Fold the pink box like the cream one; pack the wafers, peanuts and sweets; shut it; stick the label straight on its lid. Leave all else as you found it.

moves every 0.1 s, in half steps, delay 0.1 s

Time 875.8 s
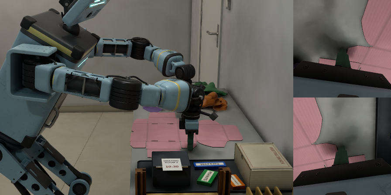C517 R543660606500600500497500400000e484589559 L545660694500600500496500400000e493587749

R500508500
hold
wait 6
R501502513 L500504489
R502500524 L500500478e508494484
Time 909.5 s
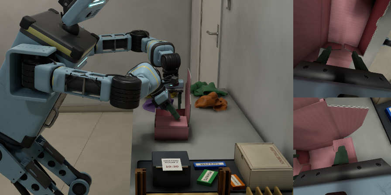C517 R534638633558581497495500400000e485588562 L528644679501600499400501505065e494578749

R502542522498502499500
R503546508
R503542499497502501500
R502534490497502501500e499510502
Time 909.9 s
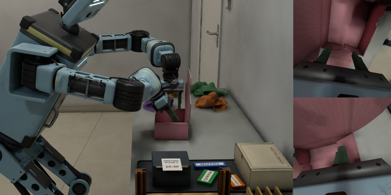C517 R534646641559581495494499400000e487593568 L528644679501600499400501505065e494578749

R500528483496502500500
R500522477496502500500
R502518473497504501500
R502516473497504501500
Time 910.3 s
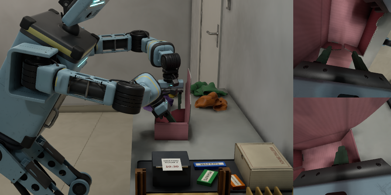C517 R534652638559581492493496400000e486595568 L528644679501600499400501505065e494578749

R502518471495504502500
R501518470
R501520475495502502500
R503520480
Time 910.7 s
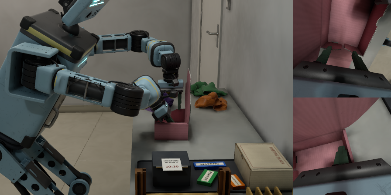C517 R534654635558581491491495401000e485596565 L528644679501600499400501505066e494578749

R505522487 L498528506
R504532489
R504536489e497512501
R504538491500502500500e497512501
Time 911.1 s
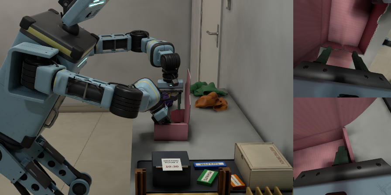C517 R534657633558581489491493401000e485598565 L527644679501600499400501505066e494578749

R506538496
R506534500
hold
R507532498
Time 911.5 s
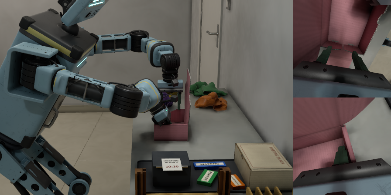C517 R533658633556582488490492401000e485598566 L527644679501600499400501505066e494578749

hold
hold
L498524493
L497516486501498503460
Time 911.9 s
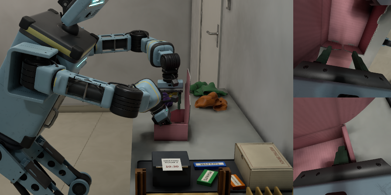C517 R533658633555582488490492401000e485598566 L527644679501600499400501505066e494579749

L496488494501492503460
L496460511502482501460
L504456529500472500460e486470527
R509528499 L507480539498464499465
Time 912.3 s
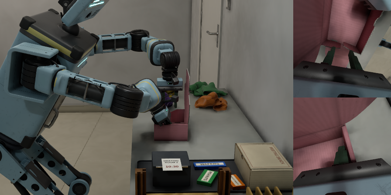C517 R533658633555583488490492401000e485598566 L526640679500600500400500498036e494577749

R509512499503498493500 L510500542500462500500
R508496497507494494500 L509506544499462502500
R505492498509494504500 L509502544499462502500
R497496501513494516500 L507500543500462500500
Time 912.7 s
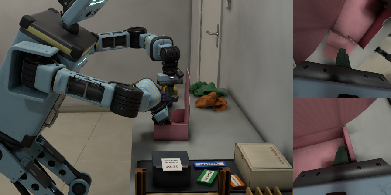C517 R534658633555583490492493401000e485597565 L528638688500600500404500471000e490575755

R492498505515494523500 L505500543500462500500
R490502505514492525500 L505502543500462500500
R490502505514492525500 L507502543500464500500
R490502503514494525500 L507502543500464500500e482492525
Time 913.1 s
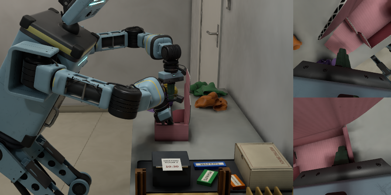C517 R532657634542591501497502400000e484597561 L529638697500600500416500445000e486575762

R493510502509496516500e500502494 L506502545502462501500
R497518501 L505502543502462501500
R500520500 L507504543500462500500
R500522500 L508510541500462500500
